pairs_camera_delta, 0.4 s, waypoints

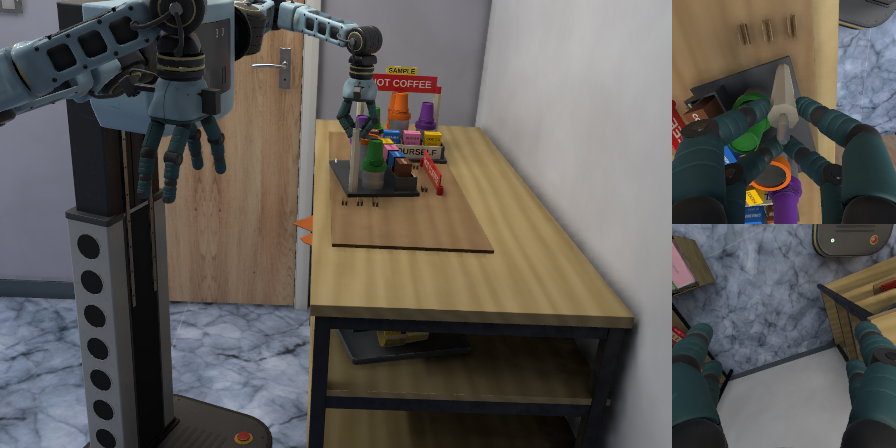R -204 -65 932, -6 92 39, 35 -34 87, 112, tips 19 -66 131, 19 66 131, -19 66 131, -19 -66 131. L 53 -232 1721, -6 92 40, -99 -11 10, 16, tips 21 15 130, 19 -17 130, -19 -5 131, -19 4 131. Base. Camera 619, 6 -92 -39

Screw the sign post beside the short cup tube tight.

R: position x=+0 y=+0 z=+0 thumb thumb_x=+0 thumb_y=+0 thumb_z=+0 index index_x=+0 index_y=+0 index_z=+0 middle middle_x=+0 middle_y=+0 middle_z=+0 ring ring_x=+0 ring_y=+0 ring_z=+0 | L: position x=-1 y=+0 z=+0 rotation rx=+0.3 ry=-3.2 rz=-1.3 grip=-15 thumb thumb_x=-2 thumb_y=-21 thumb_z=-10 index index_x=+2 index_y=+33 index_z=-19 middle middle_x=+0 middle_y=+32 middle_z=-23 ring ring_x=+0 ring_y=-31 ring_z=-23
